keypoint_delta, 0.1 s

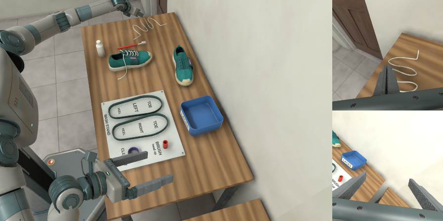R -26 738 301, 82 37 43, 56 -43 -71, 128. L -156 1049 1476, 43 70 56, 79 0 -61, 2. Base. Camera 1114, 1 83 56, 100 -1 0

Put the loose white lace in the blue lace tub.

R500500500 L503433488513503481510503491 B500500500
